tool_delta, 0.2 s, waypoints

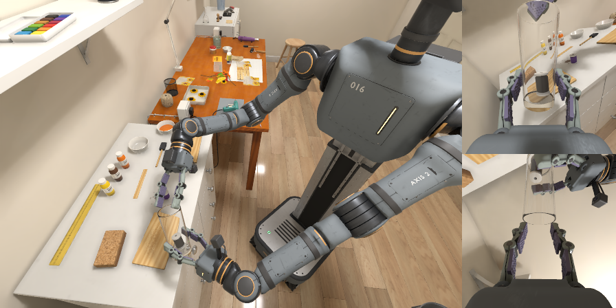R -165 513 289, -12 32 -94, 91 -34 -23, 46. L -142 616 223, -85 9 52, 52 34 79, 60. Camera 743, 1 74 67, 100 -2 0

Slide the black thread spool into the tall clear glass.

R500500500500500500516 L501500500500500500490
